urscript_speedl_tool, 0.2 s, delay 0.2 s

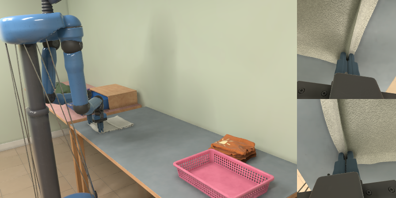R -388 743 2009, 0 100 0, 84 0 54, 6. L -504 743 2207, 0 100 1, -84 0 -54, 4. Base. Camera 759, -2 25 97, 100 6 0

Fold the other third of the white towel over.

speedl(in_tool([-0.005, 0.009, -0.026, 0.04, 0.00, 0.00]), a=5) # right
rq_move(255) # right
speedl(in_tool([0.001, -0.013, -0.024, -0.04, 0.00, 0.01]), a=5) # left
rq_move(255) # left
set_base([0.000, 0.000, 0.00])
